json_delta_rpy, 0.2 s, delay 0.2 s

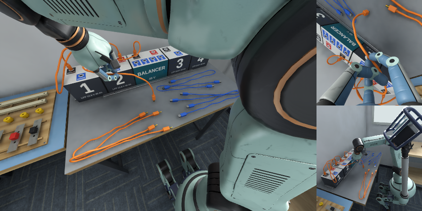R 445 189 210, 31 -33 -89, 5 94 -33, 16, tips 0 28 101, 9 3 146, -9 3 146. Base. Camera 87 180 448, 54 -24 -81, -41 -91 0

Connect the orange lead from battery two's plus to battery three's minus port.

{"arm": {"position": {"x": 5.6, "y": 18.7, "z": -19.7}, "rotation": {"roll": -1.2, "pitch": 1.8, "yaw": 0.3}, "grip": 0.01}}
